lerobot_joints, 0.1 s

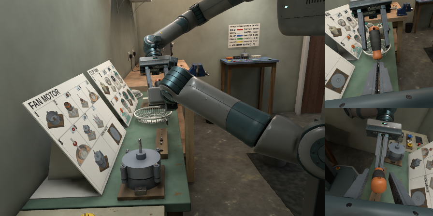R joints 45 75 -72 108 -53 49 -84, 460 -288 193, 2 79 -62, 100 -3 0, 55. L joints 20 2 -43 100 -121 65 -45, 461 -229 159, -2 -89 -46, -100 2 0, 5. Torso joints 912. Base. Camera 603 570 403, -16 -94 -30, -98 18 -5
{"right_j1.pos": 45.3, "right_j2.pos": 74.7, "right_j3.pos": -72.3, "right_j4.pos": 108.4, "right_j5.pos": -53.0, "right_j6.pos": 48.5, "right_j7.pos": -84.2, "right_grip.pos": 43, "left_j1.pos": 19.8, "left_j2.pos": 2.3, "left_j3.pos": -43.3, "left_j4.pos": 99.8, "left_j5.pos": -121.1, "left_j6.pos": 65.2, "left_j7.pos": -44.9, "left_grip.pos": 4, "t1.pos": 912.3, "forward.pos": 0.0, "left.pos": 0.0, "turn_left.pos": 0.0}

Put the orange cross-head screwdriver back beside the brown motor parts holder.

{"right_j1.pos": 45.5, "right_j2.pos": 75.8, "right_j3.pos": -71.8, "right_j4.pos": 108.3, "right_j5.pos": -52.0, "right_j6.pos": 49.7, "right_j7.pos": -84.9, "right_grip.pos": 43, "left_j1.pos": 19.7, "left_j2.pos": 2.3, "left_j3.pos": -43.3, "left_j4.pos": 99.9, "left_j5.pos": -121.1, "left_j6.pos": 65.2, "left_j7.pos": -45.0, "left_grip.pos": 0, "t1.pos": 912.4, "forward.pos": 0.0, "left.pos": 0.2, "turn_left.pos": 0.0}
